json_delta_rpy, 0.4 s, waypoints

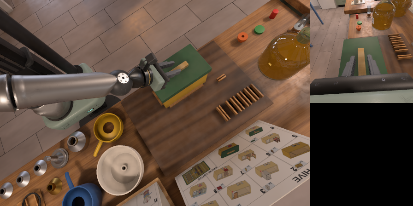R 304 537 197, 0 83 -56, 100 0 0, 30. Base. Camera 567 399 768, -32 1 -95, 53 83 -16

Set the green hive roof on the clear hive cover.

{"arm": {"position": {"x": -0.6, "y": -31.9, "z": 49.8}}, "base": {"forward": 0.0, "left": 0.1, "turn_left": 0.0}}
